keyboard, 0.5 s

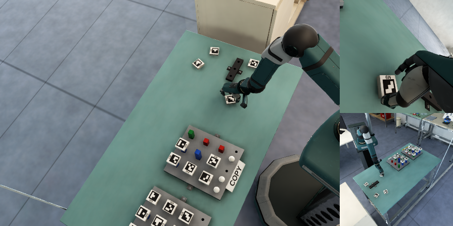R 105 1292 730, 3 100 5, -81 0 59, 39, tips 15 10 125, 15 84 126, 6 44 74. Base. Camera 1322, -13 88 45, 99 15 0

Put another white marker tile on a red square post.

> d1 f1 s4 i30 q33 l8
